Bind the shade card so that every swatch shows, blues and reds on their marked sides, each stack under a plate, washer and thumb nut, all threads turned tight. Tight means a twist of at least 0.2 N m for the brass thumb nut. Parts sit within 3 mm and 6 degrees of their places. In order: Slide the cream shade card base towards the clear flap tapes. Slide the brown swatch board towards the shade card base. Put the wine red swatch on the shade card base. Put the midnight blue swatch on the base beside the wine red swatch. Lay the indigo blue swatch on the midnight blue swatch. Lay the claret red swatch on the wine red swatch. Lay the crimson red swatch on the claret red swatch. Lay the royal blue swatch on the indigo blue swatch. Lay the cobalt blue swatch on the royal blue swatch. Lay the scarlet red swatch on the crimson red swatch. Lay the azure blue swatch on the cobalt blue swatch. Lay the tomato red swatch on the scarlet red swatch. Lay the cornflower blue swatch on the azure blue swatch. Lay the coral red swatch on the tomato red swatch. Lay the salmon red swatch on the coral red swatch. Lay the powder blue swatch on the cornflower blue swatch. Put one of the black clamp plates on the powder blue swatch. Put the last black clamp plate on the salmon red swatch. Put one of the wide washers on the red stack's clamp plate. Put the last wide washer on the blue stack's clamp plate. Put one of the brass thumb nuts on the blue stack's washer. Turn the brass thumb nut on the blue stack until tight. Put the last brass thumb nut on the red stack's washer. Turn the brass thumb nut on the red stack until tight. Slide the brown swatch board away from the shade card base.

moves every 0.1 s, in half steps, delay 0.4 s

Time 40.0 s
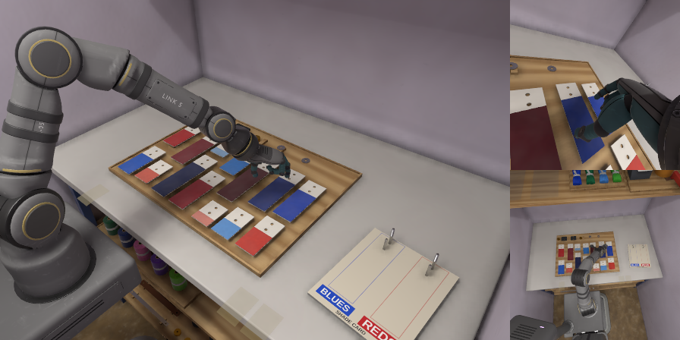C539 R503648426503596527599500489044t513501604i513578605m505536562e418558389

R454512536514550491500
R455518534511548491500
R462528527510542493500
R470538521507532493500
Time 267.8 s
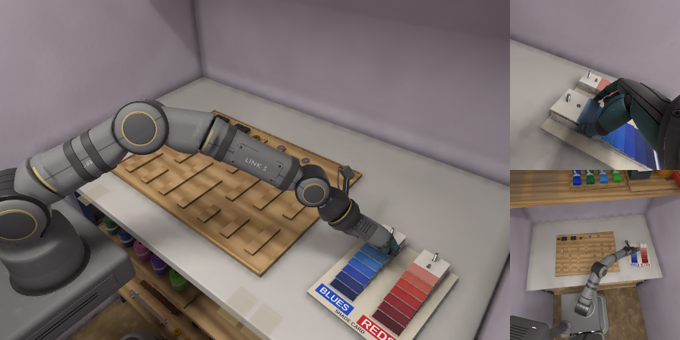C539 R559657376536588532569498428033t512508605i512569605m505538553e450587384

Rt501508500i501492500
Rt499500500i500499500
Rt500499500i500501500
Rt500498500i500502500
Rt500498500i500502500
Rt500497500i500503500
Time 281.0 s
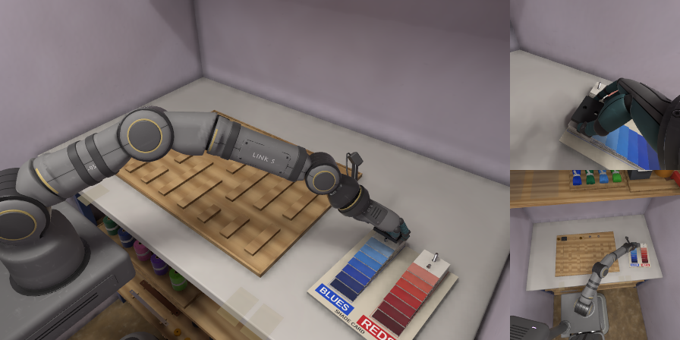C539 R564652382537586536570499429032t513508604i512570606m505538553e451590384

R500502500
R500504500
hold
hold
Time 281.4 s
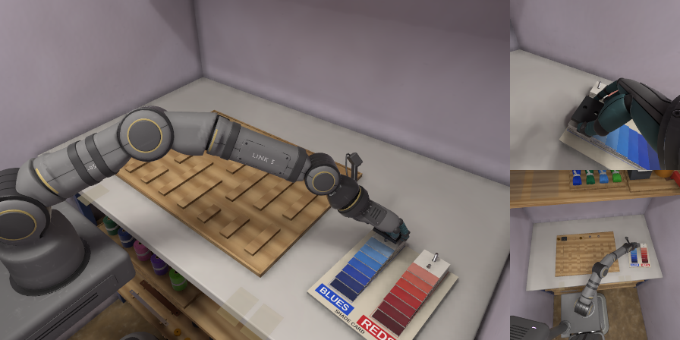C539 R564652382537586536570499429032t513509604i512570605m505538553e451590384

hold
hold
R500504500
R500508500
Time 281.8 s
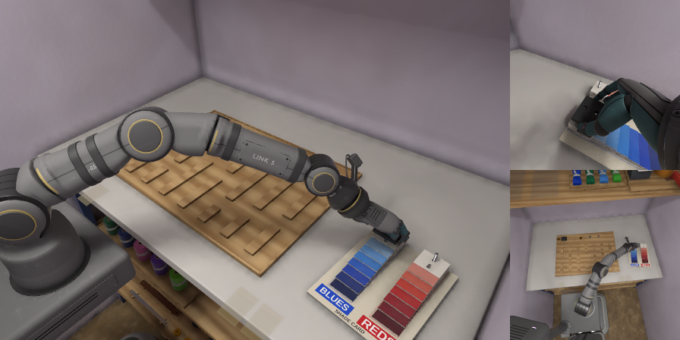C539 R564653382537586536570499429032t513509604i512570605m505538553e451591384

R500514500
R500518500
R499520501
R499518501
R499512501
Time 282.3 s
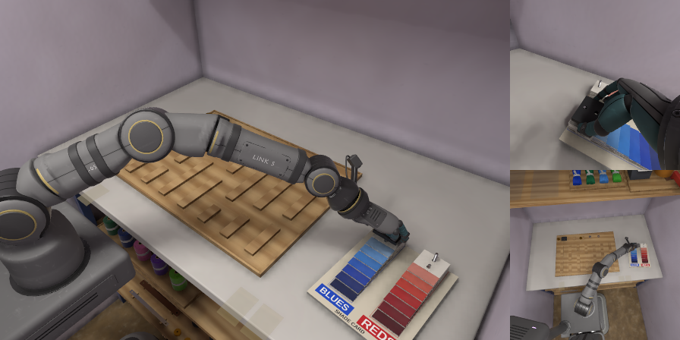C539 R564654382537586536570499429032t513509604i512570605m505538553e452591384

hold
R500502500
hold
hold
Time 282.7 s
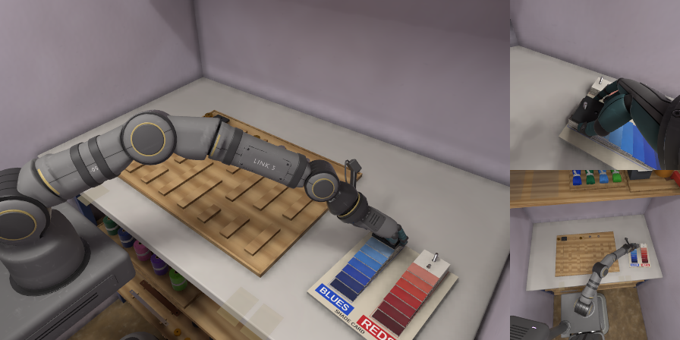C539 R564657382537586536570499429032t513509604i512570605m505538553e452592384

hold
Rt500507500i501492500
Rt500501500i500500501
Rt500499500i500501500
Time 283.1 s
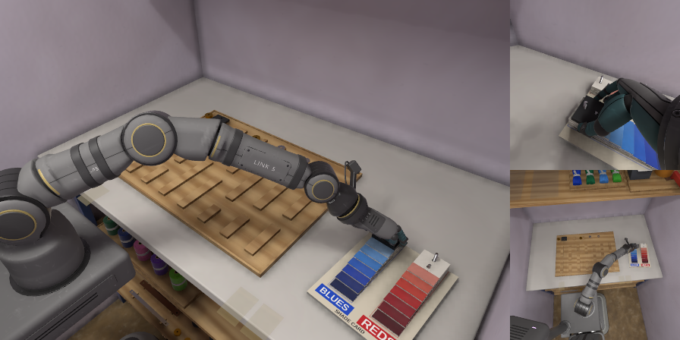C539 R564657382537586536570499429033t513509604i513570605m505538553e452593384

Rt500499500i500501500
Rt500498500i500502500
Rt500497500i500502500
Rt500493500i500506500m500499503
Rt500495500i500504499m500499506
Rm500499506
Rm500500505
R499488504m500500504
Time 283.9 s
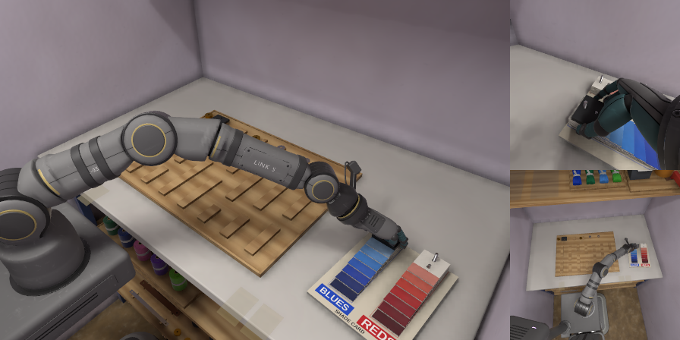C539 R564657382537586536570499429038t513505604i513574606m505538553e452593384

R493470510
R480452528497494500500
R462446553494482503500t500501500
R441452579492470506500
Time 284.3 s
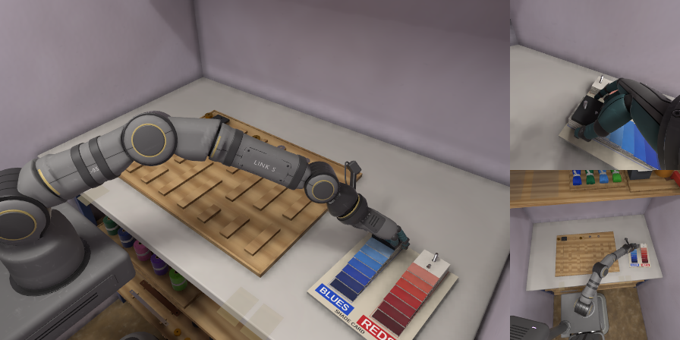C539 R564657382537586536570499429043t513501604i513577605m505536560e452593384

R426468601492462509500
R417482615490458510500
R413492619489458509500
R411496621487456507500
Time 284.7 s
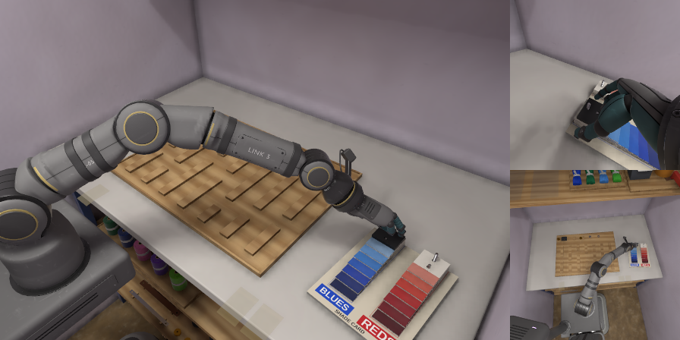C539 R561651386535586536574498432043t513501604i513577605m505536562e450588386

R410498622487456507500
R410498622487456507500
R412498623486456506500
R413498622486458506500
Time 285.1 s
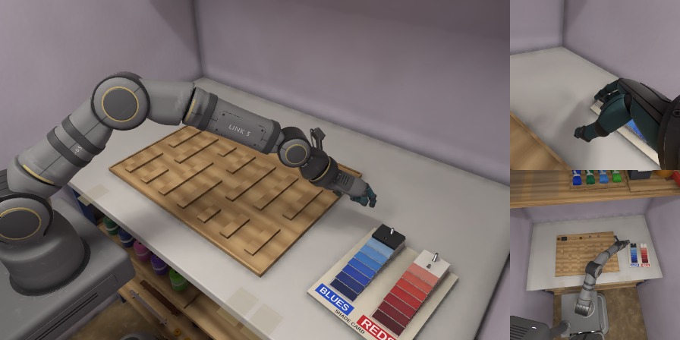C539 R548648404524590537587498450043t513501604i513577605m505536562e442577389

R413498622487458504500
R411500621486458503500
R410500622486456503500
R410500622484456501500
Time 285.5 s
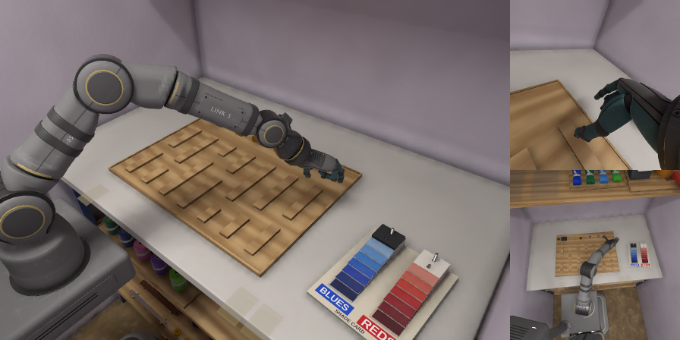C539 R533648423512593535596498472043t513502604i513577605m505536562e435571392

R410498622486456500500
R410498622486456500500
R410498622487456499500
R410500622487458499500
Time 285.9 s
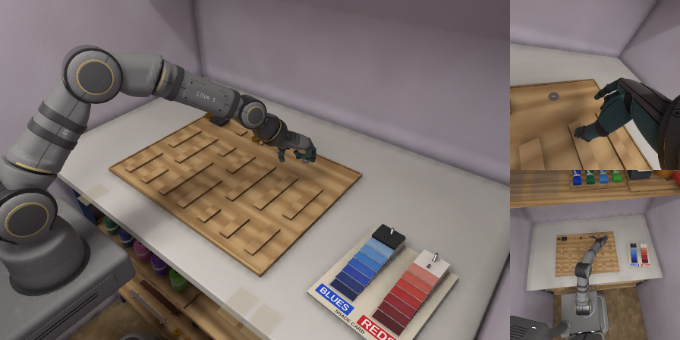C539 R519648442503596529600498495043t513502604i513577605m505536562e428569397

R410500622487458499500
R410498622487458496500
R410500622487456496500
R407498622489456494500
